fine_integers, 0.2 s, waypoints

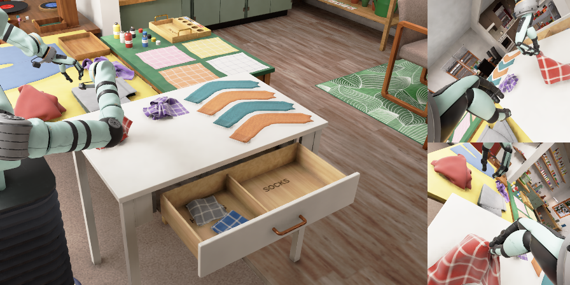R 477 186 1001, 0 -1 -100, 50 87 -1, 0, tips 11 33 105, 19 39 104, 4 43 105. L 421 382 1044, 24 -9 -97, -91 33 -25, 23, tips 13 -22 105, 18 -57 105, 3 -57 105. Base. Camera -34 -1321 1853, 46 70 -55, 84 -54 2
47736,18635,100127,8096,30347,-137,0,1078,3291,10534,1925,3878,10442,389,4305,10549,42095,38239,104363,-17171,24392,-3230,2255,1271,-2170,10468,1762,-5682,10503,331,-5687,10529,0,0,0

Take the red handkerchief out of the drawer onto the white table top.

48672,19726,98507,8416,30320,96,0,1412,5371,9706,1611,2929,10025,411,3666,10240,42123,38328,104382,-17167,24397,-3232,2240,1268,-2179,10468,1759,-5677,10504,341,-5765,10484,0,-15,0
